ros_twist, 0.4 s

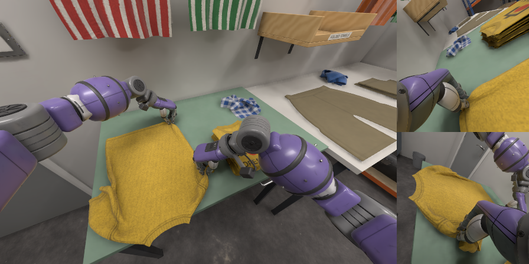R 415 -23 820, 0 -1 -100, 28 96 -1, 0, tips 16 38 126, 22 52 126, 4 51 125, -13 47 121. L 677 132 818, 0 -1 -100, -55 83 -1, 0, tips 16 -38 125, 22 -52 126, 6 -50 126, -13 -47 122. Base. Head 0 45. Camera 190 0 1231, 71 0 -71, 0 -100 0

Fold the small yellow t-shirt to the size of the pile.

right_twist: {linear: {x: -0.011, y: 0.030, z: 0.073}, angular: {x: -0.10, y: -0.05, z: 0.00}}
right_gripper: {position: 0.000}
right_thumb: {thumb_x: 0.000, thumb_y: 0.000, thumb_z: 0.000}
right_index: {index_x: 0.000, index_y: 0.000, index_z: 0.000}
right_middle: {middle_x: 0.000, middle_y: 0.000, middle_z: 0.000}
right_ring: {ring_x: 0.000, ring_y: 0.000, ring_z: 0.000}
left_twist: {linear: {x: -0.006, y: 0.020, z: 0.053}, angular: {x: -0.15, y: -0.06, z: 0.00}}
left_gripper: {position: 0.000}
left_thumb: {thumb_x: 0.000, thumb_y: 0.000, thumb_z: 0.000}
left_index: {index_x: 0.000, index_y: 0.000, index_z: 0.000}
left_middle: {middle_x: 0.000, middle_y: 0.000, middle_z: 0.000}
left_ring: {ring_x: 0.000, ring_y: 0.000, ring_z: 0.000}
cmd_vel: {linear: {x: 0.000, y: 0.000}, angular: {z: 0.000}}
head: {pan: 0.00, tilt: 0.00}
